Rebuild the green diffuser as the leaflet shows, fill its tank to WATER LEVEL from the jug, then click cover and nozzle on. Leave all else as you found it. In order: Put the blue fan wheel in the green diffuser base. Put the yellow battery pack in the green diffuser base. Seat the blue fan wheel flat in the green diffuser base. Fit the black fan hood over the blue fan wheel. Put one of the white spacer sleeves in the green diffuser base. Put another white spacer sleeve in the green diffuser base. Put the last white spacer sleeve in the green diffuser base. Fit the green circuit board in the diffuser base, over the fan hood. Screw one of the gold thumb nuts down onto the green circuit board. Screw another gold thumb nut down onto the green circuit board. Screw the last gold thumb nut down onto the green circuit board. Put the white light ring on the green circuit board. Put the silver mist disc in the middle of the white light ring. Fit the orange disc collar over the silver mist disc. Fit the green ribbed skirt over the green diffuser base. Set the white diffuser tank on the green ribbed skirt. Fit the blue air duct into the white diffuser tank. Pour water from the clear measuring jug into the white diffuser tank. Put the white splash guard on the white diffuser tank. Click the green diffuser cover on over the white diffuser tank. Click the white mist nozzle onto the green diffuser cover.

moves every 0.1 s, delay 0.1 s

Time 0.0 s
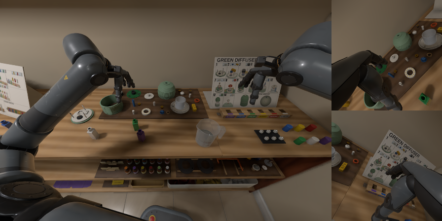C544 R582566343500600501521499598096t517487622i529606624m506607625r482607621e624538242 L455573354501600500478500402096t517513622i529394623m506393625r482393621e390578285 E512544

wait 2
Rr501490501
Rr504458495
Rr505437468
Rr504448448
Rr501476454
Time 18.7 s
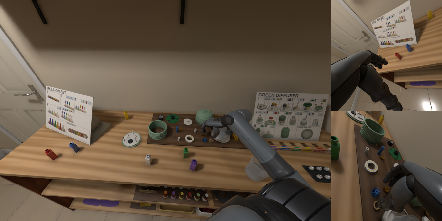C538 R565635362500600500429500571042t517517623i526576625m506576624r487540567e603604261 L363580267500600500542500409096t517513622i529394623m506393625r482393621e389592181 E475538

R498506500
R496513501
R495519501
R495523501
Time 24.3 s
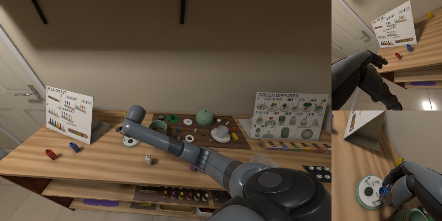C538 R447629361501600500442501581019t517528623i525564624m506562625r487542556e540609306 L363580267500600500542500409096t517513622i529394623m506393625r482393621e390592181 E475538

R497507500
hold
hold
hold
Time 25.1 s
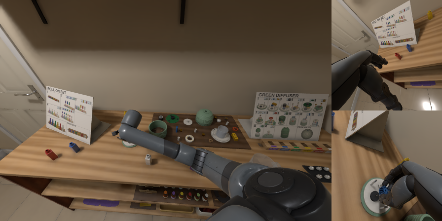C538 R444635361500600499442501582019t517528623i525564624m506562625r487542556e538610305 L363580267500600500542500409096t517513622i529394623m506393625r482393621e390592181 E475538

R500517499
R500513500
R500508501
R501508501
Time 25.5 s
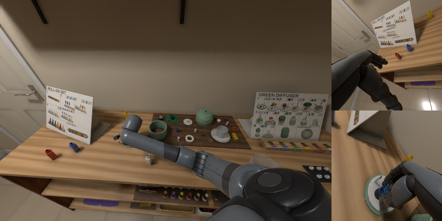C538 R443641361500600500442500582018t517528623i525564624m506561624r487542556e538612304 L363580268500600500542500409096t517513622i529394623m506393625r482393621e389593181 E475538

R501510500
R500511500
R500511500
R500509499
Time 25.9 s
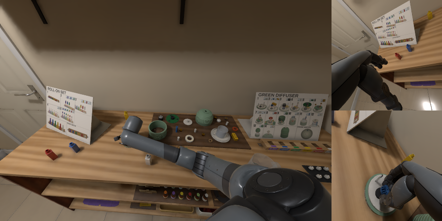C538 R443643361500600500442500582018t516528623i525563624m506561624r487542556e538612303 L363580267500600500542500409096t517513622i529394623m506393625r482393621e389593181 E475538

R500504500r500501500
hold
Rt501509498
R500503500
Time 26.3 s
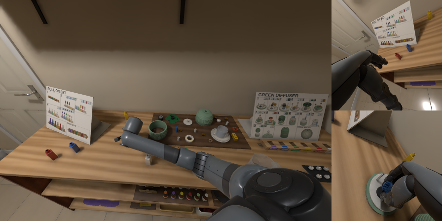C538 R443644361500600500442500582010t516532622i525559623m506558623r486543556e538612303 L363580267500600500542500409096t517513622i529394623m506393625r482393621e389593181 E475538

Rt501504499i500501500m500501500r500499502
R500502500t501495500i501508501m500508501r500498506
Rt500490501i501512501m500513501r500499506
R500501500t500488501i501511501m500512501r500499506
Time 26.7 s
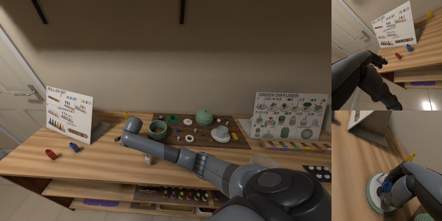C538 R443644360500600500442500582019t517531622i525566624m506565624r487541561e538612303 L363580267500600500542500409096t517513622i529394623m506393625r482393621e389592181 E475538

R500500500t500488502r500499505
R500498500t500492501r500499504
R500494501t500498500
R500490501t500501500
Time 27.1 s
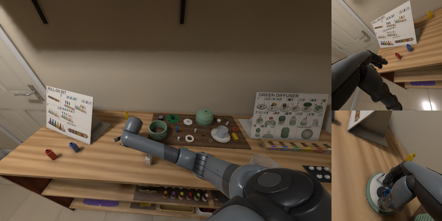C538 R443643360500600500442500582037t517519624i526572624m506572624r487540566e538612303 L363580267500600500542500409096t517513622i529394623m506393625r482393621e389592181 E475538

R501485500t500502500
R501482500t500502500
R501488500
R500496500
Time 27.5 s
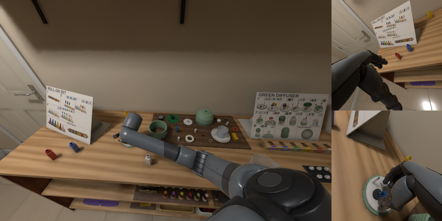C538 R444637360500600500442500582035t517521624i526572624m506572624r487540567e538611304 L363580267500600500542500409096t517513622i529394623m506393625r482393621e389592181 E475538

hold
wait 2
Rt500497501i500505502m500496498
Rt500486502i502516503m500484488
Rt500475500i502526500m500476472
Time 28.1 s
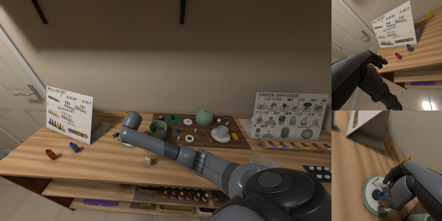C538 R444637360500600500442500582035t517521624i526573625m506571624r487540567e538611304 L363580267500600500542500409096t517513622i529394623m506393625r482393621e390592181 E475538

Rt500472497i502526497m500477458
Rt501479497i502517497
Rt500488497i501508498m500497483
Rm500499494
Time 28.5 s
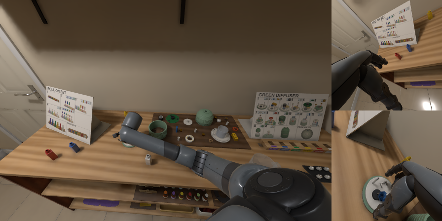C538 R444637360500600500442500582068t517489623i529605624m506543580r487540567e538611304 L363580267500600500542500409096t517513622i529394623m506393625r482393621e390592181 E475538

Rm500500496
hold
hold
hold
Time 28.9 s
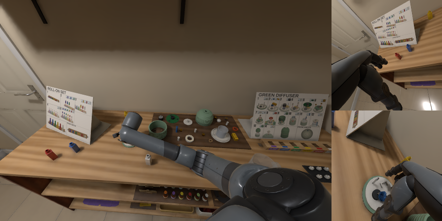C538 R444637360500600500442500582069t517487621i529602625m506543576r487540567e538611304 L363580267500600500542500409096t517513622i529394623m506393625r482393621e390592181 E475538

R506487501500501500500t500507502i500501500
R515475502500503500500t500515502i500495500
R528472503500505500500t500518502i499489500
R541475504500506500500t500514501i499489500e526500502
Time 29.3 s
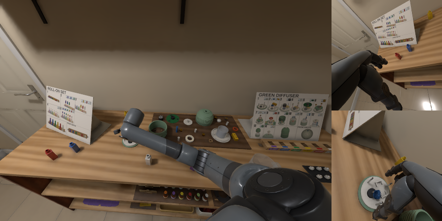C538 R448630361500600500445500583057t517497623i528598625m506543575r487540567e540611305 L363580267500600500542500409096t517513622i529394623m506393625r482393621e390592181 E475538

R549481506500507500500t500505500i499490500
R554489506500507499500t500503500i500496500
R555494506500507499500i500496500
R554497506500507499500t500503500i500499500m500500499
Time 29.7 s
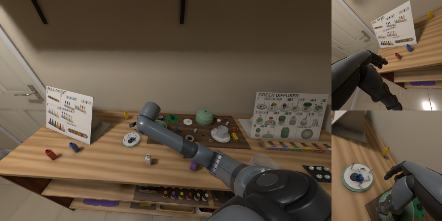C538 R473623364500600500455499589042t517507624i527587625m506543575r487540567e557612302 L363580267500600500542500409096t517513622i529394623m506393625r482393621e389592181 E475538

R555499506499507499500t500507500i500495500m500500498r500500498
R556500506499507500500t500499500i500499500m500500499r500500501
R555500506500507500500t500503500i500494500m500500499r500500499
R555500505500506499500t500497500i500501500m500500501r500500501
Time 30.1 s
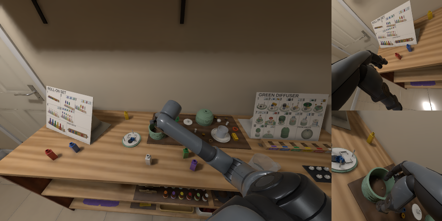C538 R495623366499600500464500593038t517510624i527584625m506543574r487540566e568613296 L363580267500600500542500409096t517513622i529394623m506393625r482393621e390592181 E475538

R555500504500506499500
R555500504500507499500
R554500504500507500500
R554500503500506500500
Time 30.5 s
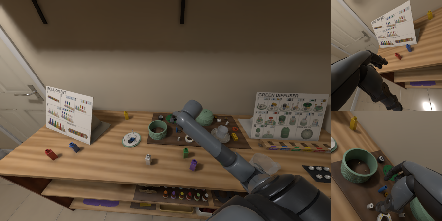C538 R519623368500600500473500596040t517508624i527584625m506543575r487540567e581613286 L363580267500600500542500409096t517513622i529394623m506393625r482393621e389592181 E475538

R555500502500506499500
R555500502500506499500
R555500501500507500500
R555500500500507500500
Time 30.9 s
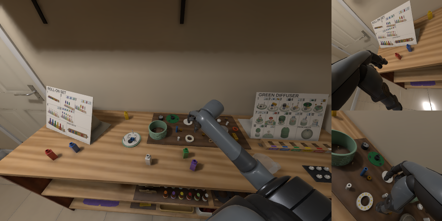C538 R547623369499600500484500599040t517508624i527585625m506543575r487540567e592611273 L363580267500600500542500409096t517513622i529394623m506393625r482393621e389592181 E475538

R554499500500506499500
R555499500500507499500
R555500499500507500500
R555500498500507500500
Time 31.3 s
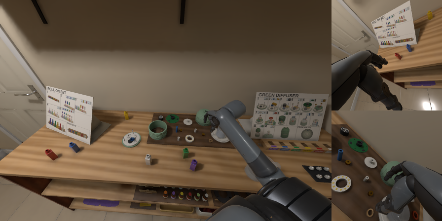C538 R571623368499600500494500600040t517508624i527585625m506543575r487540567e597609264 L363580267500600500542500409096t517513622i529394623m506393625r482393621e389592181 E475538

R555500498500507499500
R554501498500507499500
R554504498500507500500e509493490
R554507497500507500500e508493491
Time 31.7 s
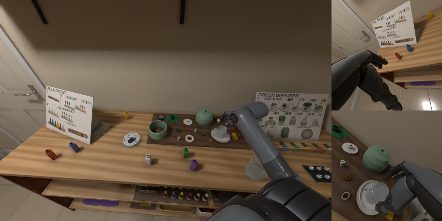C538 R596623367499600500505500600040t517508624i527585625m506543575r487540567e601607259 L363580267500600500542500409096t517513622i529394623m506393625r482393621e390592181 E475538

R551513497500507499500
R546519498500507499500
R531523499500505499500
R516524499
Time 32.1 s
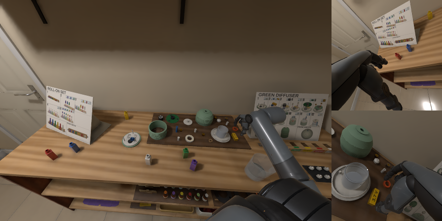C538 R615631366500600500514500599040t517508624i527585625m506543575r487540567e601606257 L363580267500600500542500409096t517513622i529394623m506393625r482393621e389592181 E475538

R505515499
hold
R500500500
hold
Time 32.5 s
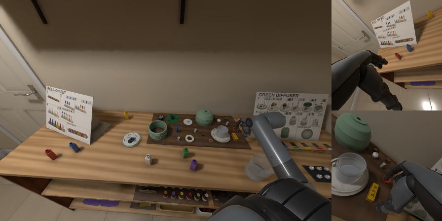C538 R616635366500600500514500599040t517508624i527585625m506543575r487540567e601607256 L363580267500600500542500409096t517513622i529394623m506393625r482393621e389592181 E475538

R499501501500501500500
R497505502500503500500
R495511502500504500500
R494519502500505500500
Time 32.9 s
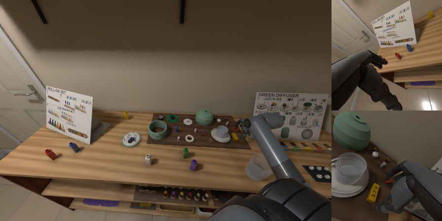C538 R615637367500600500517500599040t517508624i527585625m506543575r487540567e600607256 L363580267500600500542500409096t517513622i529394623m506393625r482393621e389592181 E475538

R494524502500505500500
R497523502
R500517501
R500509500
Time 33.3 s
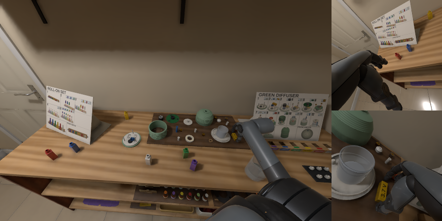C538 R614647368500600500522500597040t517508624i527584625m506543575r487540567e596611256 L363580267500600500542500409096t517513622i529394623m506393625r482393621e389592181 E475538

R500503499
hold
hold
R500498500
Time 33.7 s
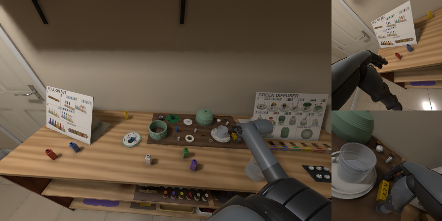C538 R614647368500600501522499597040t517508624i527585625m506543575r487540567e596611256 L363580267500600500542500409096t517513622i529394623m506393625r482393621e390592181 E475538

R500493500
R500493501500500500500
hold
hold
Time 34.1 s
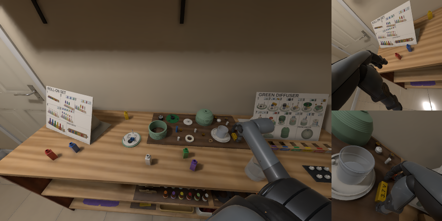C538 R613645368500600500522500597040t517508624i527585625m506543575r487540567e596611256 L363580267500600500542500409096t517513622i529394623m506393625r482393621e389592181 E475538

hold
Rt500501500i500498500
Rt500503500i500496500
Ri500496500
Rt500503500i500495500
Ri500495500
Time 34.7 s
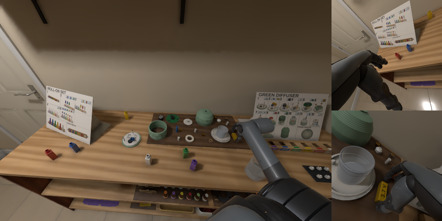C538 R613645368500600500522500597036t517510624i527581625m506543575r487540567e596611256 L363580267500600500542500409096t517513622i529394623m506393625r482393621e389592181 E475538

Rt500502500i500495500
Rt500503500i500495500
Rt500503500i500494500
Rt500499500i500498500
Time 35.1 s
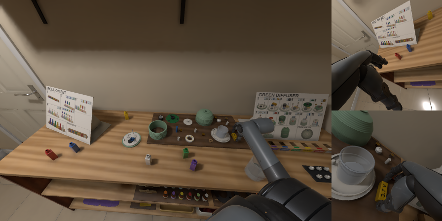C538 R613645368500600500522500597031t517512624i526575625m506543575r487540567e596611256 L363580267500600500542500409096t517513622i529394623m506393625r482393621e389592181 E475538

Rt500509499i499490498m500500499r500500499
Rt501520497i498481495m500500497r500500497
Rt502528495i498475492
R500498500m500500497r500500497
R500491500t505528495i498473492m500500497r500500497
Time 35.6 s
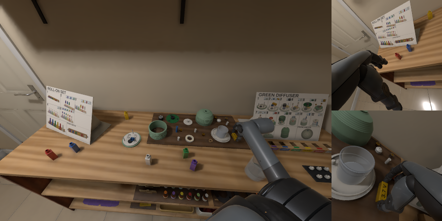C538 R613645368500600500522500597028t515514623i526573625m506544572r487540564e596611256 L363580267500600500542500409096t517513622i529394623m506393625r482393621e389592181 E475538

R499482500m500500497r500500497
R495469500500498500500t506528494i498474492m500500497r500500497
R488460500500496500500
R475459500500492500500m500500497r500501497
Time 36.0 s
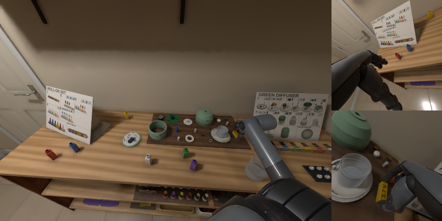C538 R612635368500600500520500598028t515514623i526573625m506544569r487540560e599608257 L363580267500600500542500409096t517513622i529394623m506393625r482393621e389592181 E475538

R464464501499488500500
R455472501499486500500m500500497r500501498
R449482501500485501500
R447491501500485501500m500501498r500501499
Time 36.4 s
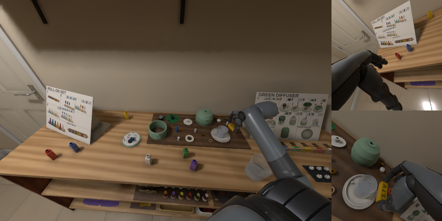C538 R598621368501600500505500600028t515514623i526573625m506544566r487541558e601606260 L363580267500600500542500409096t517513622i529394623m506393625r482393621e389592181 E475538

R446495501499485500500
R445498501499485500500
R445500501500485501500
R446500501500486501500
